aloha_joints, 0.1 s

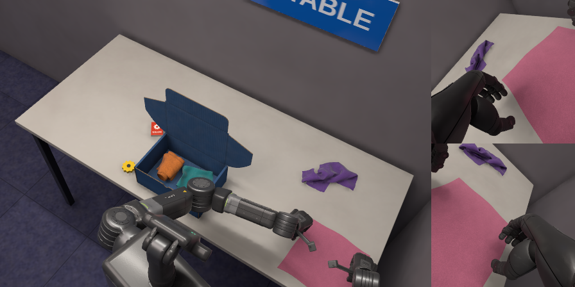R joints 67 61 -70 92 68 -51 15, 558 -326 876, 1 0 -100, 96 30 1, 40, tips 15 19 124, 21 74 125, 4 74 125, -12 75 122, -28 77 109. L joints 68 -2 -74 76 27 -85 69, 539 -109 875, 1 0 -100, -100 3 -1, 40, tips 15 -19 125, 21 -74 126, 4 -75 125, -13 -75 122, -28 -77 110. Torso joints 283. Base. Camera -176 -316 2297, 44 40 -81, 71 -70 4
[1.193, -0.033, -1.293, 1.331, 0.465, -1.492, 1.207, 0.42, 0.015, -0.019, 0.125, 0.021, -0.074, 0.126, 0.004, -0.075, 0.125, -0.013, -0.075, 0.122, -0.028, -0.077, 0.110, 1.162, 1.057, -1.216, 1.600, 1.186, -0.892, 0.268, 0.42, 0.015, 0.019, 0.124, 0.021, 0.074, 0.125, 0.004, 0.074, 0.125, -0.012, 0.075, 0.122, -0.028, 0.077, 0.109, 0.283, 0.000, 0.000, 0.000]

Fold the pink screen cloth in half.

[1.214, -0.067, -1.376, 1.243, 0.492, -1.410, 1.255, 0.41, 0.015, -0.019, 0.125, 0.021, -0.074, 0.126, 0.004, -0.074, 0.125, -0.013, -0.075, 0.122, -0.027, -0.077, 0.110, 1.133, 1.027, -1.225, 1.514, 1.217, -0.831, 0.185, 0.42, 0.015, 0.019, 0.124, 0.021, 0.074, 0.125, 0.004, 0.074, 0.125, -0.012, 0.075, 0.122, -0.028, 0.077, 0.109, 0.283, 0.000, 0.000, 0.000]
